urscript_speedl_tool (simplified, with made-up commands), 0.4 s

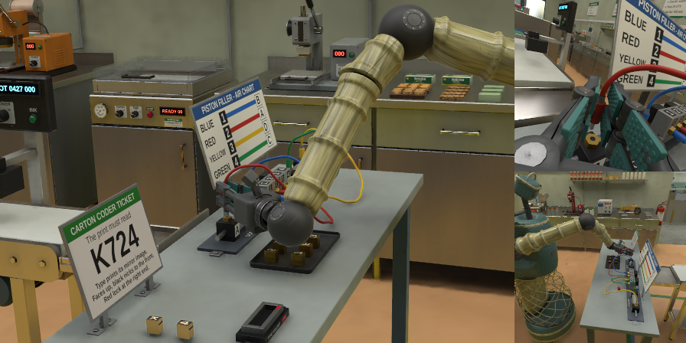R -80 503 1626, -54 -1 84, 84 1 54, 13. Camera 617, -1 27 96, 100 3 0

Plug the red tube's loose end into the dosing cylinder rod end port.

speedl(in_tool([-0.026, 0.011, 0.004, 0.00, 0.00, 0.00]), a=5)
rq_move(255)
